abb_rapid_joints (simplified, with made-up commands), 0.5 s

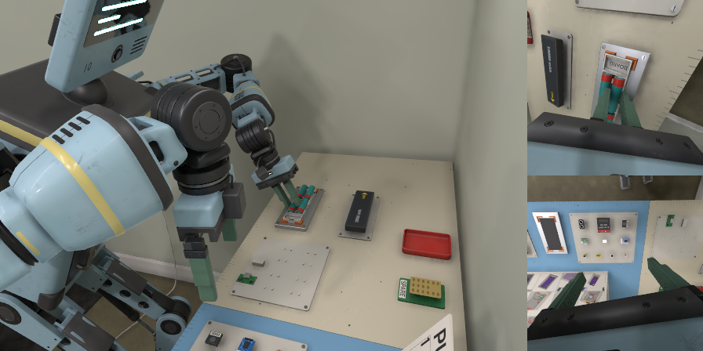R joints 147 59 -93 108 -71 104 -129, 459 -312 246, 0 0 -100, 0 100 0, 110. L joints 129 45 -113 124 59 -63 166, 505 168 34, 43 -10 -90, -88 20 -44, 19. Torso joints 357. Camera 615 -711 590, -18 87 -47, 98 15 -10
T_ROB_R: MoveAbsJ [146.5,59.4,-93.4,108.2,-71.3,103.7,-129.4], v10, fine, tool0;
T_ROB_R: g_MoveTo 110.0;
T_ROB_L: MoveAbsJ [129.5,45.0,-113.4,123.8,59.0,-63.4,165.7], v10, fine, tool0;
T_ROB_L: g_MoveTo 18.7;
Set_torso [357.3];

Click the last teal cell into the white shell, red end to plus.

T_ROB_R: MoveAbsJ [146.5,59.4,-93.5,108.1,-71.3,103.7,-129.5], v10, fine, tool0;
T_ROB_L: MoveAbsJ [131.0,43.8,-112.5,120.5,68.7,-64.5,160.1], v30, fine, tool0;
T_ROB_L: g_MoveTo 27.9;
